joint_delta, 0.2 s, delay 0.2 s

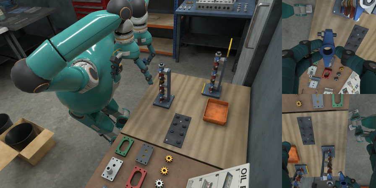R joints 48 130 12 112 -40 104 59, 306 -326 383, 1 0 -100, -94 34 -1, 126, tips 0 -75 146, 12 74 147, -12 74 147. L joints 155 26 -84 85 -49 86 86, 332 -143 330, 2 -4 -100, 100 -9 2, 18, tips 0 18 145, 12 -18 146, -12 -18 146. Torso joints 405. Base. Camera 431 -844 780, -14 72 -68, 99 9 -10

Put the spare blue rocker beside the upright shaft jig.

R501500500500500500501500i500500500m500500500 L477475426617448338679485t500486494i500513495m500511496
